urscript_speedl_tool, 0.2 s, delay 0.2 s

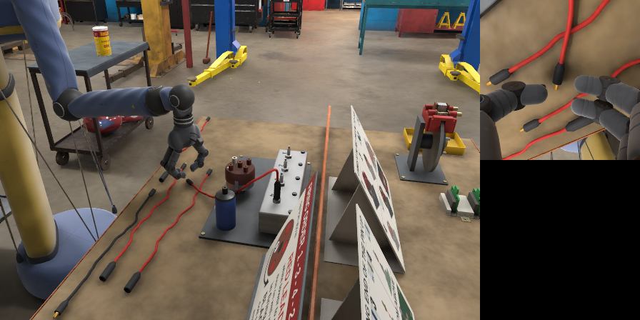R -180 643 1097, -2 100 3, -75 1 -66, 29, tips 0 -26 158, 15 25 160, -15 25 160. Base. Camera 686, 0 48 88, 100 1 0

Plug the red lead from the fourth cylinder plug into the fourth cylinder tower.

speedl(in_tool([0.014, -0.003, 0.057, 0.00, -0.04, 0.08]), a=5)
rq_move(207)
set_thumb([0.000, -0.009, 0.007])
set_index([0.000, 0.009, 0.010])
set_middle([0.000, 0.007, 0.009])
set_base([0.000, 0.000, 0.00])
